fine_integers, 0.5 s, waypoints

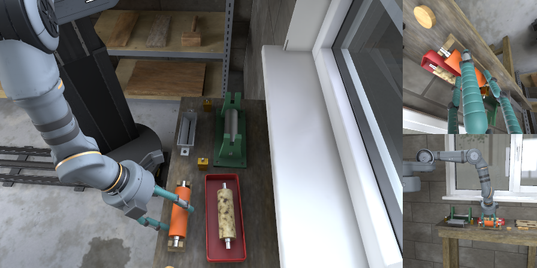R 650 27 40, 30 40 -87, -54 -68 -50, 78. Camera 885 -26 702, -49 30 -82, 56 83 -2
65009,2660,4013,-24918,8646,-2115,7832

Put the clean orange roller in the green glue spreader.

65280,2975,3320,-24918,8616,-2178,2532
